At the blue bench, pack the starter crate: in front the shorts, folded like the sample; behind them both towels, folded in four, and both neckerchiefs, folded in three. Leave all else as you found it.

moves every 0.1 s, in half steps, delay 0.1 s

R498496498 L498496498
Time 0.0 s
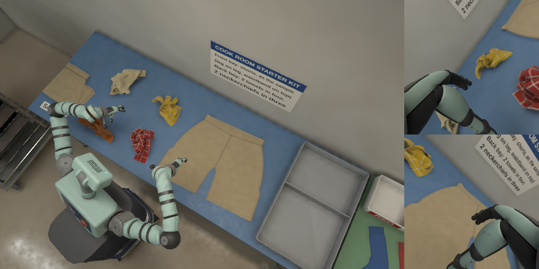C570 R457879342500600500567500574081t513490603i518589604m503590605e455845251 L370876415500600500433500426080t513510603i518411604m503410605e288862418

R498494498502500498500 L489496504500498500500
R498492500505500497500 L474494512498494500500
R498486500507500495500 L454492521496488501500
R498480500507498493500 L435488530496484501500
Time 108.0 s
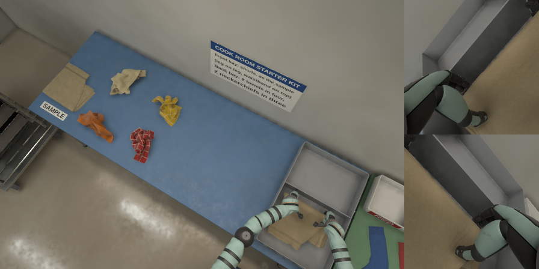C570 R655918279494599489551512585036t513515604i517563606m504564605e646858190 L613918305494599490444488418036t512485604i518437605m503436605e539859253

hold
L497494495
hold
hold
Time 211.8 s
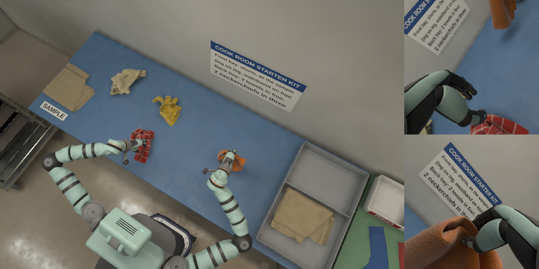C570 R526845349525587543543450575005t512533604i518549605m503551606e535844248 L408870365500600500422500437031t513483604i517439605m503439605e317824334

hold
hold
hold
hold
hold
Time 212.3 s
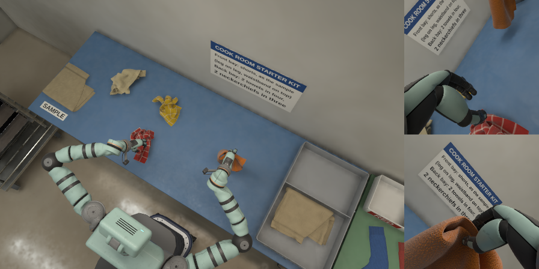C570 R526845349525587543543450575005t512533604i518549605m503551606e535844248 L408870365500600500422500437031t513483604i517439605m503439605e317824334

hold
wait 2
B501497500
B502491500
B504483500
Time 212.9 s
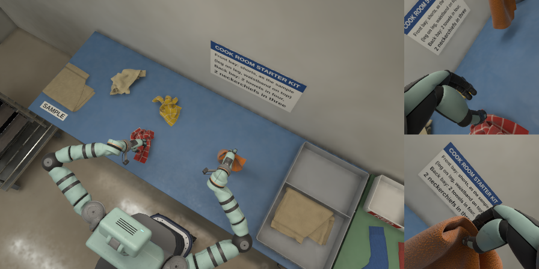C570 R526845349525587543543450575005t512533604i518549605m503551606e535844248 L408870365500600500422500437031t513483604i517439605m503439605e318824334

B506475500
B508468500
B510462500
B512456500
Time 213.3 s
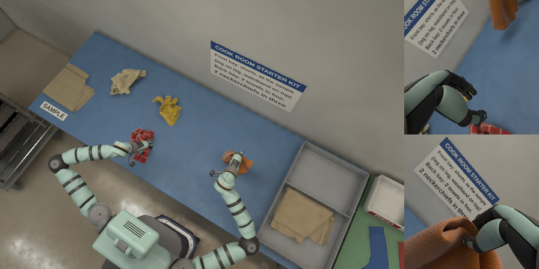C570 R539845345525587543543450575005t512533604i518549605m503551606e550844243 L421870362500600500422500437031t513483604i517439605m503439605e333824330

B513450500
B514445501
B516441501
B517437500
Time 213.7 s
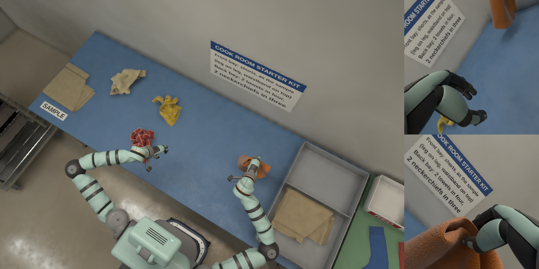C570 R558845340525587543543450575005t512533604i518549605m503551606e567844239 L439870356500600500422500437031t513483604i517439605m503439605e349824325

B517435500
B517433500
B517433500
B517433501
